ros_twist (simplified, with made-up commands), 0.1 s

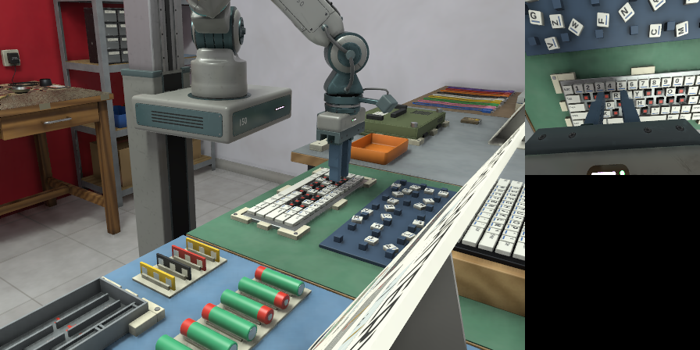R 458 -189 44, 1 1 -100, -12 -99 -1, 24. Base. Camera 712 -971 324, -45 83 -33, 88 48 1

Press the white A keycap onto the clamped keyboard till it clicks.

twist: {linear: {x: 0.204, y: 0.103, z: 0.009}, angular: {x: 0.00, y: -0.01, z: 0.11}}
gripper: {position: 0.024}
cmd_vel: {linear: {x: 0.000, y: 0.000}, angular: {z: 0.00}}
